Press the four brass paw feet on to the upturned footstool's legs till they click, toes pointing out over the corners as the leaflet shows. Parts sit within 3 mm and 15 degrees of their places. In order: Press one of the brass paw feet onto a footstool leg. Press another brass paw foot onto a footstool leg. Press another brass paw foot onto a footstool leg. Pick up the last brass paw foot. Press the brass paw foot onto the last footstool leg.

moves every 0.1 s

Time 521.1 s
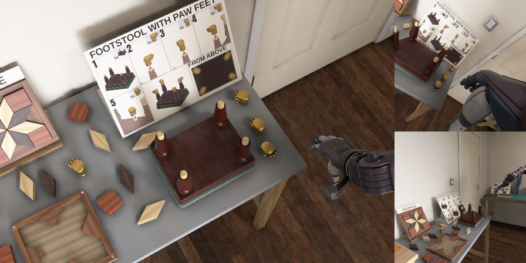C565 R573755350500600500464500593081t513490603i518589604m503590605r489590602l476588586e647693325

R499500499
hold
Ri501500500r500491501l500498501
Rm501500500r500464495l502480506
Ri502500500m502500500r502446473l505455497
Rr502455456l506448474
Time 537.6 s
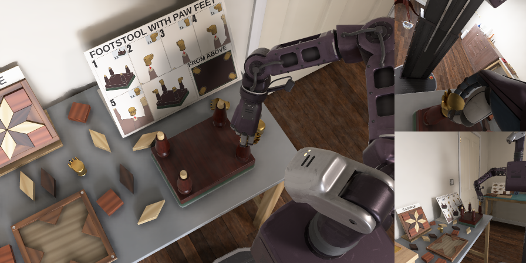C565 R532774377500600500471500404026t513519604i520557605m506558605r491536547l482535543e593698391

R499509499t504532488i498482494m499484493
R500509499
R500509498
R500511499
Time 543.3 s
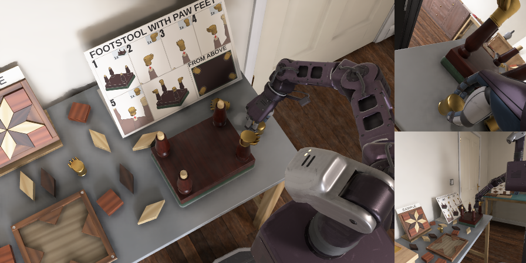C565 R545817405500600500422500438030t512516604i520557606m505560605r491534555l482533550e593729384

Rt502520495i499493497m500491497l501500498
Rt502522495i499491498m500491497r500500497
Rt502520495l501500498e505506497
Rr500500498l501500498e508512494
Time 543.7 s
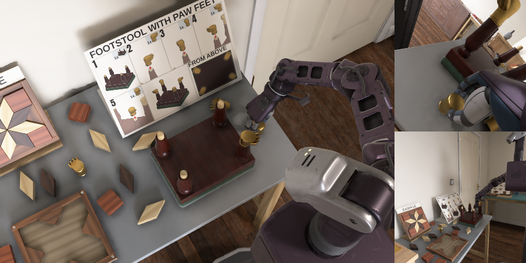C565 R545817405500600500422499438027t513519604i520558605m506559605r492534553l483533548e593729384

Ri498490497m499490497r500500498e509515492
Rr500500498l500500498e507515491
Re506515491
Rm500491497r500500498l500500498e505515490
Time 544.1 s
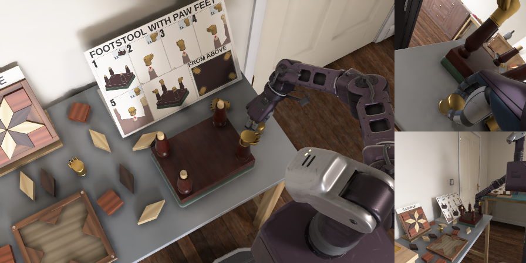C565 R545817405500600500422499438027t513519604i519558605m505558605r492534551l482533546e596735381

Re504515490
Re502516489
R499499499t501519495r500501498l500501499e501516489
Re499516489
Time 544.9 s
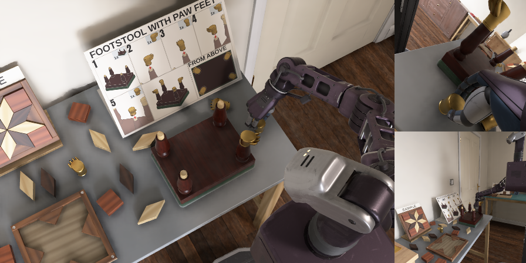C565 R545811405500600500419500442027t513518604i519558605m505558605r492535548l482534544e601743374

R490451498500520500500
R483449498500524500500
R478451499500526500500
R472453499500528500500e508489503
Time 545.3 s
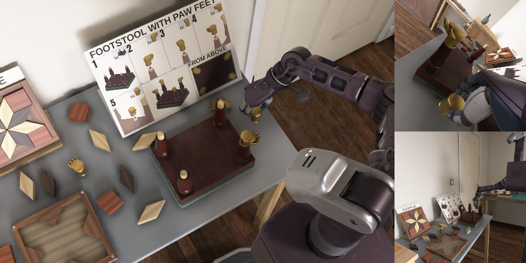C565 R540792405500600501405501468027t513518604i519558605m505558605r492535547l482535543e612736375

R469455499499528500500e500492504
R466457499499528500500
R465460500500526501500
R466466499500521501500e480503507
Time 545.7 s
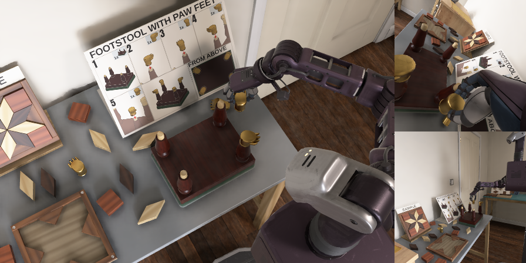C565 R527776405501600500400501505027t513518604i519558605m505558605r492535547l482535543e609733378

R469470499500517501500e466529495
R475478499500514500500e455546483
R481489500500511500500e458541481
R486497500500507500500e470524487
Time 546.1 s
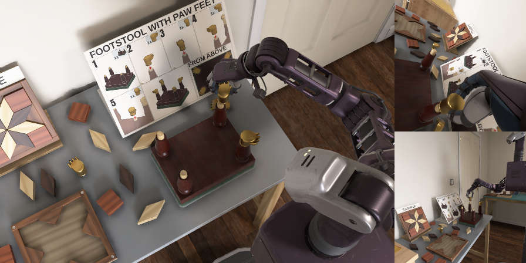C565 R517767405500600500403500525027t513518604i519558605m505558605r492535547l482535543e595746373

R492501500
hold
Rt501519495i500491498r499501499
hold
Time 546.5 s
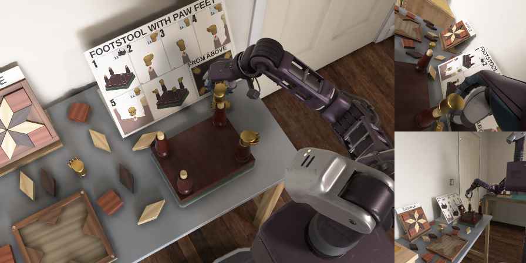C565 R515767406500600500404500527027t513518604i520558605m505558605r492535547l482535543e591749372

hold
R499499498
hold
hold
R500500499500501500500
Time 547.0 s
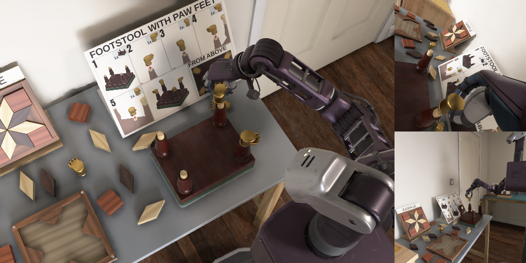C565 R515767406500600500404500527027t513519604i521557605m506559605r491536547l482535543e591749372

hold
hold
hold
R500498499
R500496499
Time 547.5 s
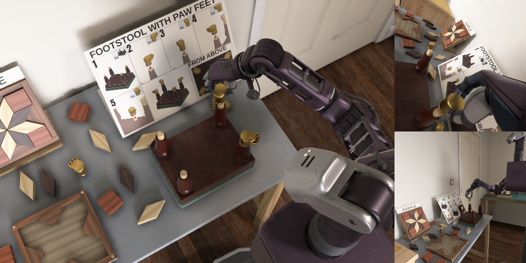C565 R515767406500600500404500528027t513519604i521557605m506559605r491536547l482535543e591749372

hold
hold
hold
R501503500500501500500
R503508500500503501500e501509492
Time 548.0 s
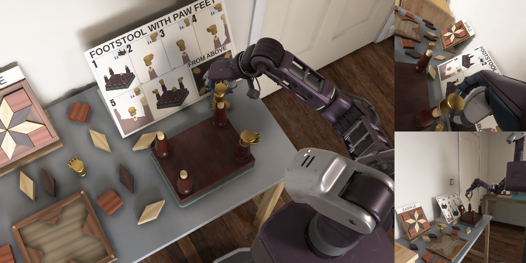C565 R515767406500600500404500528027t513519604i521557605m506559605r491536547l482535543e591749372

R504508499500503500500m499490496e500510490
R502506497e500507493
R500504497
R499506497500501500500
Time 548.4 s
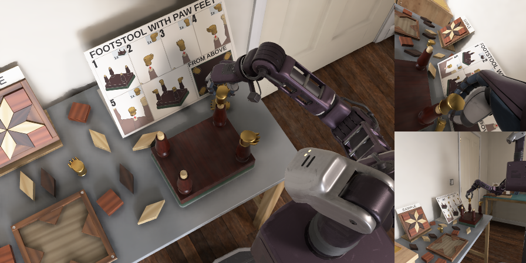C565 R516770406500600500405500531027t513518604i520557605m505558605r491536547l482535543e591751369

R500508498
R500509498e504501498
R499506499e504499500
R499503499
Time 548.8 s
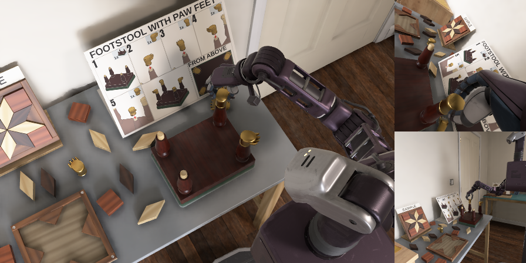C565 R516773406500600500405500532027t513518604i520557605m505558605r491536547l482535543e593752369

hold
hold
hold
R500502499t503527491i498487496m500486494
R500505499t503530490i498486496m500485494
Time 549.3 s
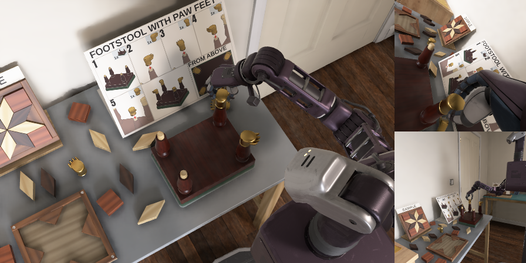C565 R516774406500600500405500532027t513519604i520557605m505558605r491536547l482535543e593752368

R499508499t503531488i498484495m499484493
R499509498
R499509499
R500510499t504531489
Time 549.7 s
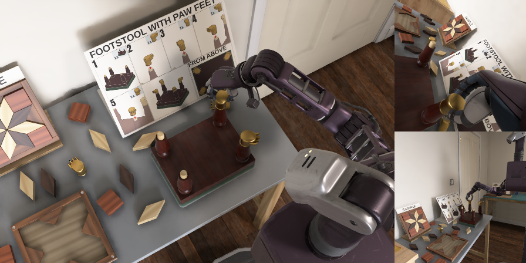C565 R516776406499600500405499532026t512519604i521557605m504558605r491536547l482535543e593753368

R500512499500500499500
R500513499
R500513499t504531488m500485495
hold
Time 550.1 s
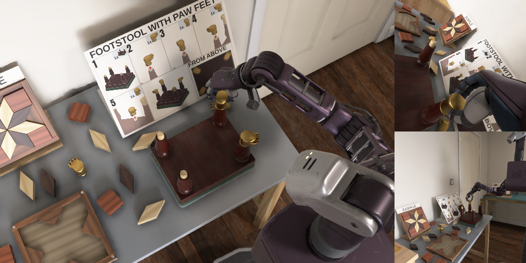C565 R516777405499600501405499532026t512519604i521557605m504557604r491536547l482535543e593753367

R500511500
hold
hold
R500506500t503529490i497486496m500487496
R499502499t503528491
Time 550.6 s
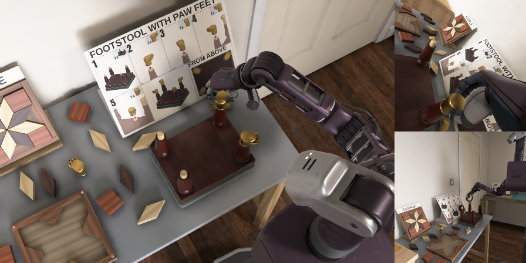C565 R516777405499600501405499532026t512519604i520557605m504558605r491536547l482535543e593753367

R499498499t503527491i497487496
R499495499t503526492m501488496
R500494499
Rt503525492
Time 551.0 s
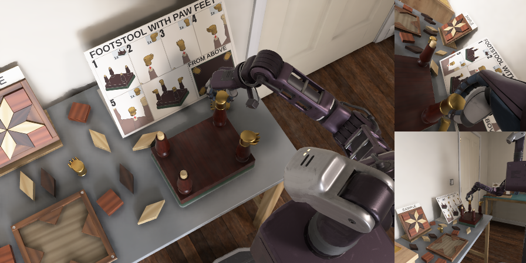C565 R516776405500600500405500532026t512519604i520557605m505558605r491536547l482535543e593753368

hold
Rt502525492i499487496
hold
R499497499t501513497i499494499m499494498
R499499499t499500500i499500500m500499500
Rt500498500i499502500m500502500
R500500499t500496500i499504500m500504500
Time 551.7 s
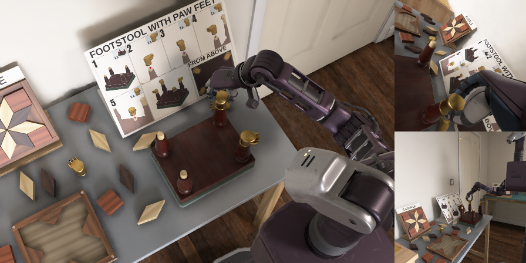C565 R516776405500600500405500532030t512517605i520559605m505559606r491536547l482535543e593753367

Rt500491499i500511499m500511499r500500501l500500501
Rt500486500i500514500m500514500r500498505l500499503
R500493499t500491500i500511500m500510500r500499504
R501479499500499500500t500496500i500505500r501498504l501498504
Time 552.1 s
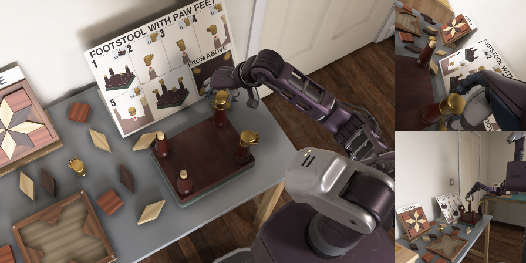C565 R516776406500600500405500532054t512505605i520572605m505572605r491534550l481534545e593753368

R506470500500497500500r500499504l500500503
R514471502500495500500r500499504e515481515
R520479504500494500500r500501503l500500501e525477514
R522489504500495499500r500500502l501500501e528478511
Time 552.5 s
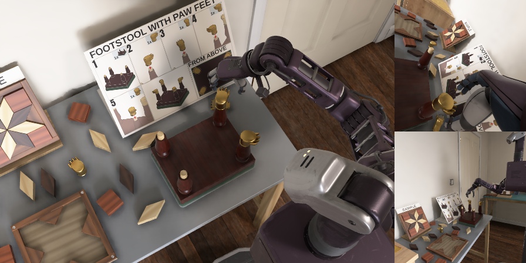C565 R521765407500600501404500527054t512506604i520572605m505573605r491534554l481534548e598746373

R516496503500497500500r500500501e521486505
R508499501500498500500
Rl500500501
hold
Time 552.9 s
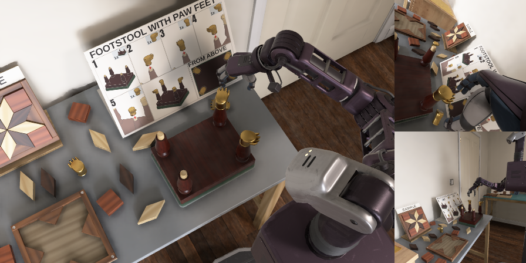C565 R525764408500600501403499523054t512506604i520572605m505573605r492534555l482534549e603743374

hold
Rl500499501
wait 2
R499501498
hold
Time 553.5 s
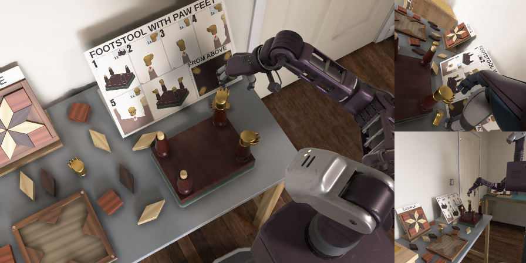C565 R525764408500600500403500523054t512506604i520572605m505573605r491533555l482533550e603743374

hold
R500499499
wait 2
B502503506
B505508517
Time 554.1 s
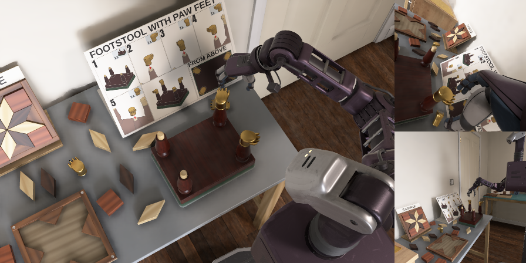C565 R524764407499600500402499522054t512506604i520572605m505573605r491533555l482533550e602743374

B508514530
B512520542
B515525552
B517529561
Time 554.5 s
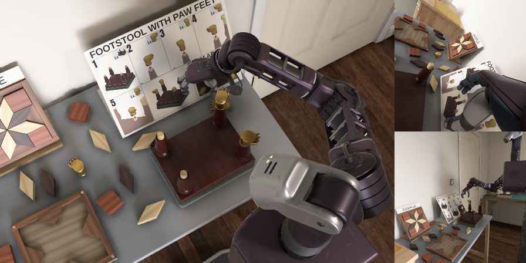C565 R497764403500600500400500509054t512506604i520572605m505573605r491533555l482533550e582743380

B518533568
B520536575
B521538579
B521539580
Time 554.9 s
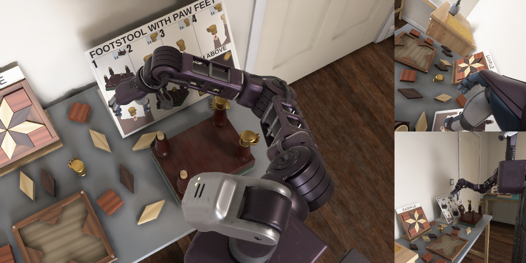C565 R454764388500600500401500488054t512506604i520572605m505573605r491533555l482533550e544743384

B521539580
B521538579
B519536575
B518533568
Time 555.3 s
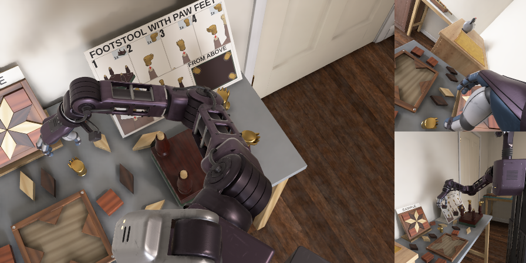C565 R415764363500600500406500466054t512506604i520572605m505573605r491533555l482533550e503743378

B516528558
B513523548
B510518539
B507512527
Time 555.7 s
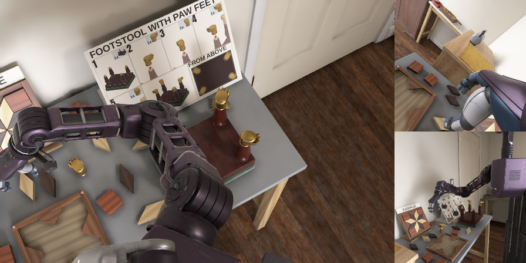C565 R395764344500600500411500454054t512506604i520572605m505573605r491533555l482533550e478743370

B505506514
hold
hold
hold
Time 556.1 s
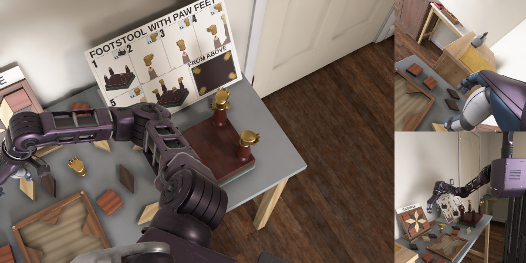C565 R393764342499600500412500452054t512506604i520572605m505573605r491533555l482533550e474743369

hold
hold
hold
hold
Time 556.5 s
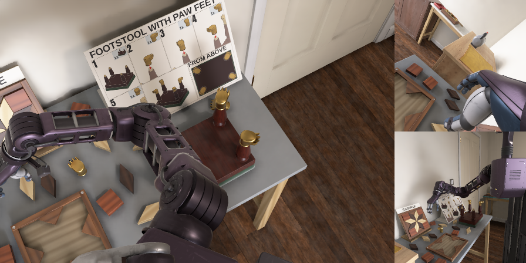C565 R393764342499600500412500452054t512506604i520572605m505573605r491533555l482533550e473743369

hold
R507511508500498500500e512495509
R514523518500495500500e522494513
R520533527500492500500e529496512
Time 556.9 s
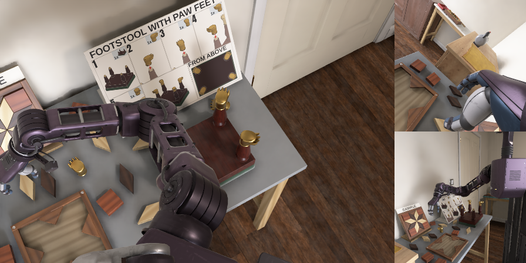C565 R396770347500600500414500449054t512506604i520572605m505573605r491533555l482533550e477741371

R522537530500491500500
R523539531500490500500
R523540531500489500500
R522539531500489500500
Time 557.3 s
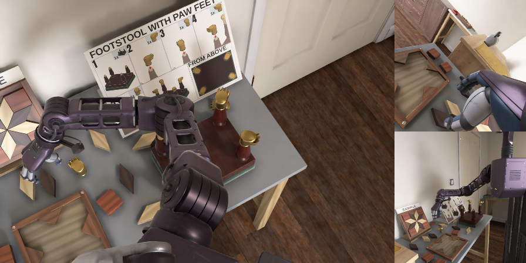C565 R405786359500600500423499437054t512506604i520572605m505573605r491533555l482533550e487742373

R521540531501489500500
R520540529501490500500
R518538525501491500500
R514534518500494499500
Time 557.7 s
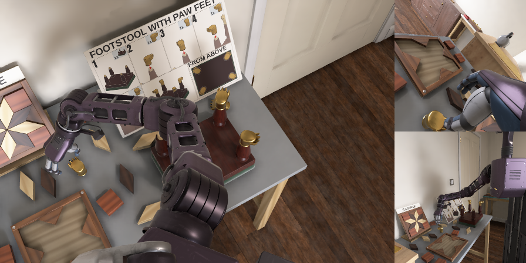C565 R413801371500600500431499427054t512506604i520572605m505573605r491533555l482533550e489744372

R509527511500496500500
R504515505501498500500
R502506501
hold
